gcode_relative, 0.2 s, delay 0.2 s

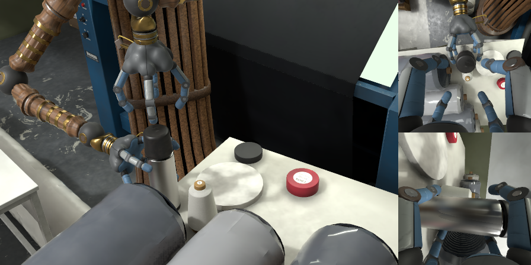R 616 -114 136, 73 67 -14, 55 -45 71, 149, tips 0 -85 179, 85 0 179, 0 84 179, -84 0 179. L 629 -106 372, 0 -2 -100, -99 16 0, 110, tips 0 65 179, 64 0 179, 0 -64 179, -65 0 179. Camera 1744 -166 1011, -82 13 -55, 20 98 -8

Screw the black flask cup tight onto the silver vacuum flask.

T1 G91 G1 X-17.4 Y-16.0 Z6.2 A0.0 B0.0 C0.0 S150.1
T2 G91 G1 X0.0 Y0.0 Z0.0 A0.0 B0.0 C0.0 S110.7
